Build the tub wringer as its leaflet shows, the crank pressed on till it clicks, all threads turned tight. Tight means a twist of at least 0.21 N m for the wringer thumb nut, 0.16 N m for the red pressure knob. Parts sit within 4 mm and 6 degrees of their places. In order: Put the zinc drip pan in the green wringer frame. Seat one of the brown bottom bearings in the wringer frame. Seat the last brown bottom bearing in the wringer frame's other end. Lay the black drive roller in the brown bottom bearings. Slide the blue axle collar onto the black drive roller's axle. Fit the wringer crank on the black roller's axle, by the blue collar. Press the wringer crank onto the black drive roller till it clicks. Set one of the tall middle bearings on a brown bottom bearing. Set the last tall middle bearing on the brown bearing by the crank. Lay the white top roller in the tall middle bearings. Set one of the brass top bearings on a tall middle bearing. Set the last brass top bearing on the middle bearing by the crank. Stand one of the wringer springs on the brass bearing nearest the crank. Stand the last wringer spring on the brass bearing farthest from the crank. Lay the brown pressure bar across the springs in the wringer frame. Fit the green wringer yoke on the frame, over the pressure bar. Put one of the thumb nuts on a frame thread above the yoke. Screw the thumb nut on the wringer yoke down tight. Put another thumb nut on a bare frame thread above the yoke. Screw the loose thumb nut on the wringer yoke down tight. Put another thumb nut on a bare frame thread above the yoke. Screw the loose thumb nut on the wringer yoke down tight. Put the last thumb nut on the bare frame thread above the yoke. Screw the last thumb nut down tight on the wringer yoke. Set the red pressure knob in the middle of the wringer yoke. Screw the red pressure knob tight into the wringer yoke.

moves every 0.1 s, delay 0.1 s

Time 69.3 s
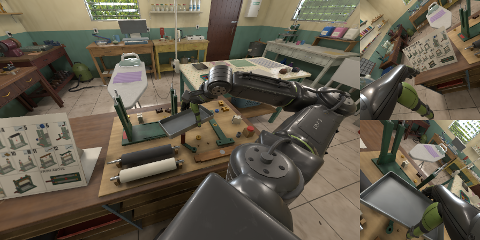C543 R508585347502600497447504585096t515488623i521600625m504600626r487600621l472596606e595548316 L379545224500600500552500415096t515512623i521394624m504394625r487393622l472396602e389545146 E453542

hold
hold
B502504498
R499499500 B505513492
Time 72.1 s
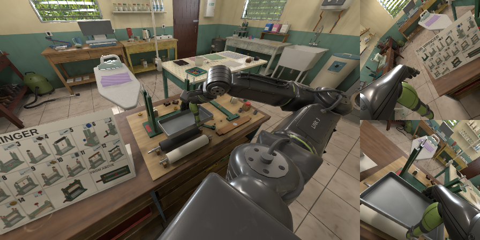C543 R507585347503600496447505585096t515488623i521600625m504600626r487600621l472596606e594548316 L379545224500600500552500415096t515512623i521394624m504394625r487393622l472396602e389545146 E453542

R495510515501500500500
R492517524t499536503i500480502r500491501l501500501
R490521532501501501500
R490522534502501501500
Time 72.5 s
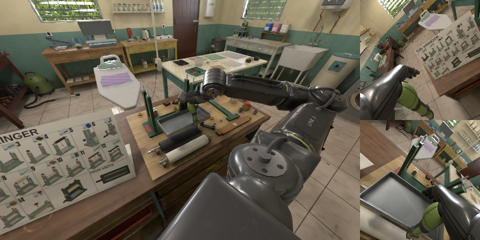C543 R505589353503600497447504585096t515488623i521600625m504600626r487600621l472596606e592548319 L379545224500600500552500415096t515512623i521394624m504394625r487393622l472396602e389545146 E453542

R491520531
R492515524
R493510517
R495504508
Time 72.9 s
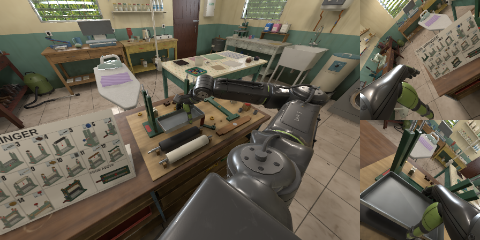C543 R501598366502600498448503585096t515488623i521600625m504600626r487599622l473596606e587550324 L379545224500600500552500415096t515512623i521394624m504394625r487393622l472396602e389545146 E453542

hold
hold
R501498499501501500500
hold
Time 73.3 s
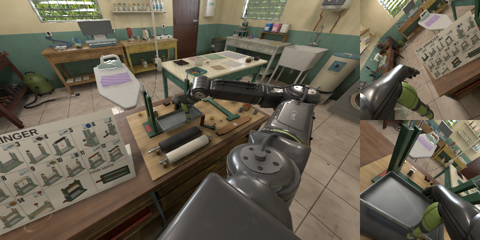C543 R500600369502600499448502585096t515488623i521600625m504599626r487599622l473596606e586551326 L379545224500600500552500415096t515512623i521394624m504394625r487393622l472396602e389545146 E453542

hold
R497502504
R494505510
R493507513
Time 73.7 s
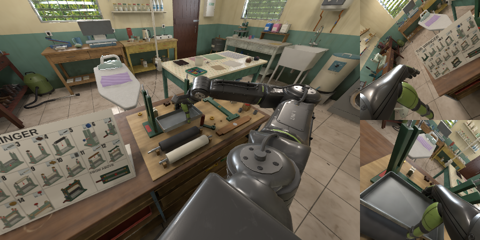C543 R500600370502600499448502586096t515488623i521600625m504599626r487599622l473596606e585551327 L379545224500600500552500415096t515512623i521394624m504394625r487393622l472396602e389545146 E453542

R492507514500500501500
R490508516
R489510518
R488513519
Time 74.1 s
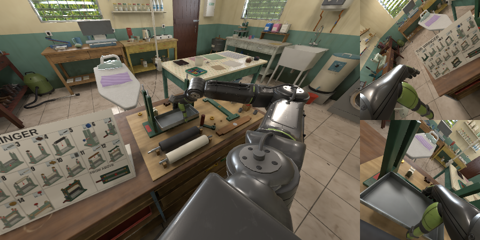C543 R496604376502600499448502586096t515488623i521600625m504599626r487599622l473596606e581553330 L379545224500600500552500415096t515512623i521394624m504394625r487393622l472396602e389545146 E453542

R489514519
R489514518
R489515517
R490516516t498536503m501486501l499499500
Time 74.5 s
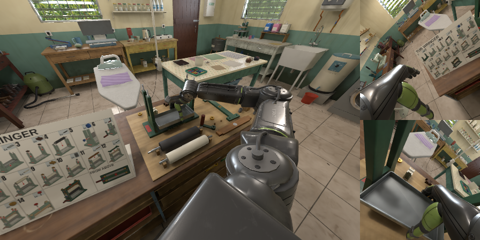C543 R491611384502600499448502586096t515488623i521600625m504599626r487599622l473596606e574557335 L379545224500600500552500415096t515512623i521394624m504394625r487393622l472396602e389545146 E453542

R492515514
R495513508
R499512502t498527504i500486502m501490500r501493501
R501507499t499509502i500495501m500497500r500498500l501499501
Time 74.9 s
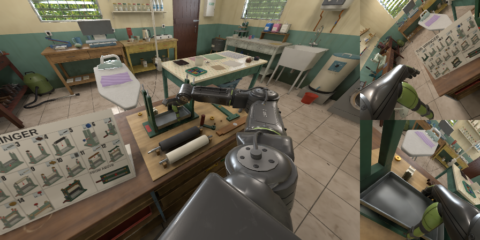C543 R488618390502600499448502586096t515488623i521599625m504599626r487599622l472596606e569560338 L379545224500600500552500415096t515512623i521394624m504394625r487393622l472396602e389545145 E453542

Rt500499500i500501500m500501500r500501500l500501500
Rt500497499i500503500m500503500r500503500l501501500
Rt500496499i500501501m500505500r500505500l500505498
Rt501495497i500510496m500512496r500511498l500513493
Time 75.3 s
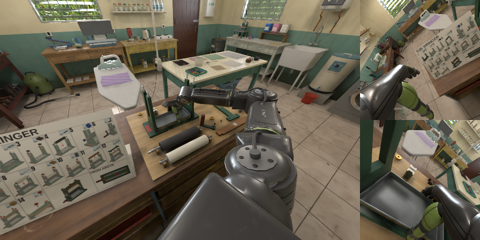C543 R487620391501600500448501586096t515485622i521602625m504601626r487601621l472595607e569560339 L379545224500600500552500415096t515512623i521394624m504394625r487393622l472396602e389545146 E453542

Rt500497498i500510496m500513495r500508498l499513492
Rt500500499i500508496m500506498
Rt500502501i500506496m500499500l499504497
Rt500502501i500503498m500497501l499504498
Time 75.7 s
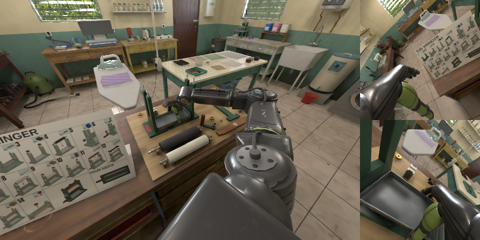C543 R488620390501600499448501586096t515481620i521610622m504614622r487611620l473606601e569560338 L379545224500600500552500415096t515512623i521394624m504394625r487393622l472396602e389545145 E453542

Ri500500499
Ri500499499l499502499
Ri500501499l500499500
Ri500502498
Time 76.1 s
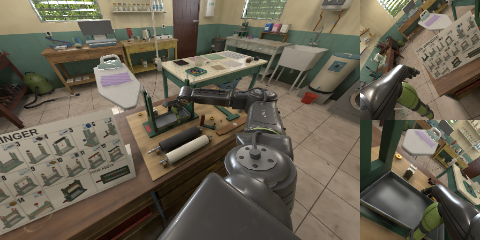C543 R488620391502600499448501586096t515483621i521608623m504611623r487611620l472610599e569560338 L379545224500600500552500415096t515512623i521394624m504394625r487393622l472396602e389545146 E453542

Ri500504497
Ri501504496
Ri501505495
Ri500502498
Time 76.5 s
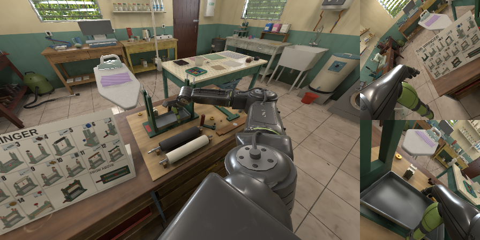C543 R488620390502600499448501586096t515483621i521610623m504611623r487611620l472608599e569560338 L379545224500600500552500415096t515512623i521394624m504394625r487393622l472396602e389545146 E453542

R500497499t500495497i500505497m500505497r500505497l500505497
R500490499i500503499
R501482499
R501479500t500499499
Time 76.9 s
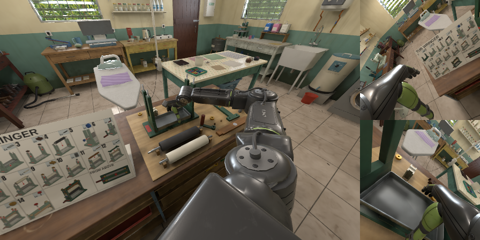C543 R488619390502600499448502586096t515480619i521614619m504614621r487614617l472613596e569560338 L379545224500600500552500415096t515512623i521394624m504394625r487393622l472396602e389545146 E453542

R501480499500499500500
R501487498
hold
hold
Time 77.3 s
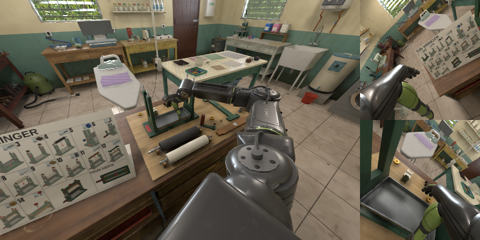C543 R488612390502600499448502585096t515479618i521615618m504616620r487616617l472613596e570559338 L379545224500600500552500415096t515512623i521394624m504394625r487393622l472396602e389545146 E453542

R500499500
hold
Rt500501501i500499502m500499501
Rt500503503i500496504m500497502r500499501l500499501
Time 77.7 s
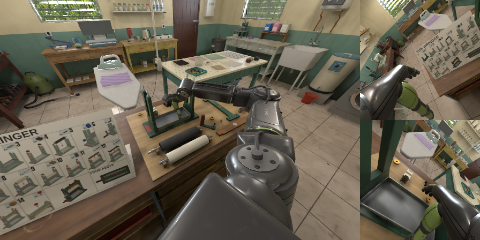C543 R488611390502600499448502585096t515479618i521615619m504616620r487616617l472613596e570559338 L379545224500600500552500415096t515512623i521394624m504394625r487393622l472396602e389545146 E453542

Rt500506504i500492504m500494503r500496503l500497502
Rt500508504i500492504m500492504r500493504l500494504
Ri500495502r500493504l500494504
Rr500495502
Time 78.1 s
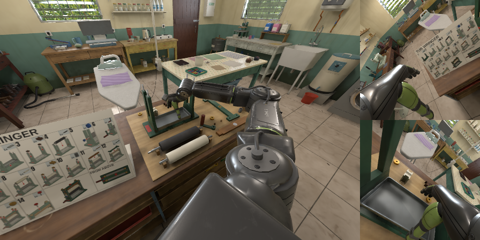C543 R488611391502600499448502585096t515485622i521608623m504609624r487610620l472608599e570559338 L379545224500600500552500415096t515512623i521394624m504394625r487393622l472396602e389545146 E453542

Rl500496503
Rl500497502
Ri500503499l500499501
hold
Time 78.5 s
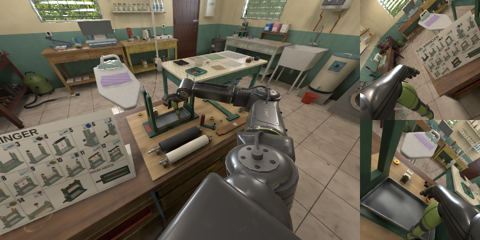C543 R488611390502600499448502585096t515488623i521603625m504607625r487607621l472604603e570559338 L379545224500600500552500415096t515512623i521394624m504394625r487393622l472396602e389545146 E453542

hold
hold
R497496509501499498500t500511502i500494501m500493501r500493500l500496502
R492493522502498496500t500517502i500488501m500487501r500487500l500491505e481501510
